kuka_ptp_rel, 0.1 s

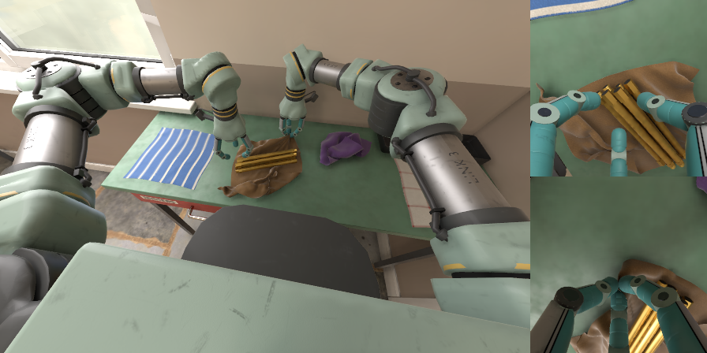R joints 94 -2 -107 48 -105 96 7, 614 11 784, 0 0 -100, -98 -22 0, 1, tips 0 -9 148, 9 4 149, -5 4 148. L joints 92 41 -91 115 -127 108 56, 460 173 821, 6 0 -100, 96 27 6, 45, tips 0 31 146, 26 -15 147, -26 -15 147. Torso joints 225. Base. Head 10 56. Camera 96 14 1249, 55 10 -83, 17 -99 0

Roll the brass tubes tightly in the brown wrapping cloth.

R: GRIP(50.6)
L: PTP_REL {A1 -0.05, A2 -1.61, A3 -0.23, A4 -3.69, A5 0.23, A6 -0.48, A7 -1.84}
L: GRIP(44.4)
